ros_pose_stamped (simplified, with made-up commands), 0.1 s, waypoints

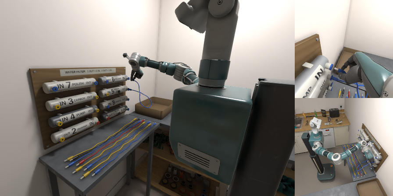R 713 -371 359, 49 -4 -87, 10 -99 10, 2, tips 17 34 125, 16 58 125, 6 45 62, -10 43 56, -22 42 51. Base. Camera -34 412 505, 58 -77 -27, -79 -61 5
pose: {position: {x: 0.7129, y: -0.3709, z: 0.3592}, orientation: {x: 0.966, y: 0.060, z: 0.250, w: 0.034}}
gripper: {position: 0.0022}
thumb: {thumb_x: 0.0172, thumb_y: 0.0340, thumb_z: 0.1247}
index: {index_x: 0.0164, index_y: 0.0575, index_z: 0.1254}
middle: {middle_x: 0.0064, middle_y: 0.0450, middle_z: 0.0625}
ring: {ring_x: -0.0101, ring_y: 0.0434, ring_z: 0.0561}
little: {little_x: -0.0216, little_y: 0.0421, little_z: 0.0513}
base: {forward: 0.0000, left: 0.0000, turn_left: 0.000}

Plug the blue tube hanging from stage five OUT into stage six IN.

pose: {position: {x: 0.7191, y: -0.3705, z: 0.3592}, orientation: {x: 0.965, y: 0.066, z: 0.250, w: 0.030}}
gripper: {position: 0.0000}
thumb: {thumb_x: 0.0179, thumb_y: 0.0460, thumb_z: 0.1212}
index: {index_x: 0.0180, index_y: 0.0468, index_z: 0.1215}
middle: {middle_x: 0.0064, middle_y: 0.0450, middle_z: 0.0624}
ring: {ring_x: -0.0102, ring_y: 0.0436, ring_z: 0.0556}
little: {little_x: -0.0219, little_y: 0.0419, little_z: 0.0518}
